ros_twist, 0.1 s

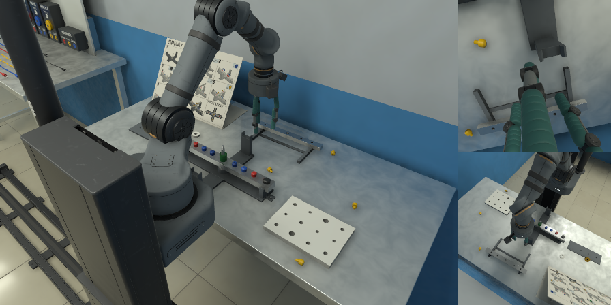R 575 78 128, 4 -1 -100, -51 86 -3, 61. Base. Camera -276 -479 777, 61 51 -61, 64 -77 -1

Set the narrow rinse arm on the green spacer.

twist: {linear: {x: 0.217, y: -0.049, z: -0.081}, angular: {x: 0.00, y: 0.00, z: 0.00}}
gripper: {position: 0.061}
cmd_vel: {linear: {x: 0.000, y: 0.000}, angular: {z: 0.00}}
